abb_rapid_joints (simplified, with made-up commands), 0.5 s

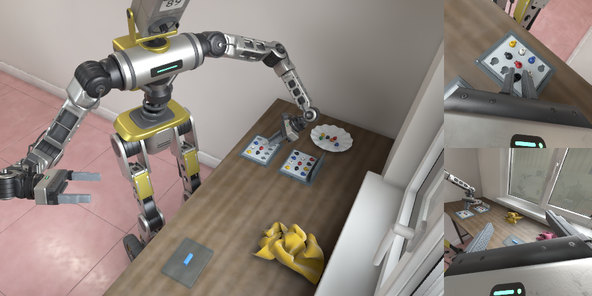R joints -10 37 47 104 -57 89 -81, 355 -376 1095, 54 84 -7, 80 -48 36, 110. L joints 21 72 -54 75 -67 86 -139, 249 407 792, -41 -54 -73, -80 60 0, 16. Torso joints 454. Base. Camera 1053 -510 1821, -58 47 -67, 60 80 4
T_ROB_R: MoveAbsJ [-9.9,37.2,47.2,103.6,-57.4,89.2,-81.0], v10, fine, tool0;
T_ROB_R: g_MoveTo 110.0;
T_ROB_L: MoveAbsJ [21.2,72.0,-54.5,75.1,-67.3,85.6,-138.8], v10, fine, tool0;
T_ROB_L: g_MoveTo 16.0;
Set_torso [454.1];
Set_base [0.0,0.0,0.0];

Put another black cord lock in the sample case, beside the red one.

T_ROB_L: MoveAbsJ [21.0,71.5,-54.6,74.7,-67.6,85.2,-139.0], v10, fine, tool0;
T_ROB_L: g_MoveTo 10.3;
Set_base [-0.3,0.1,0.0];
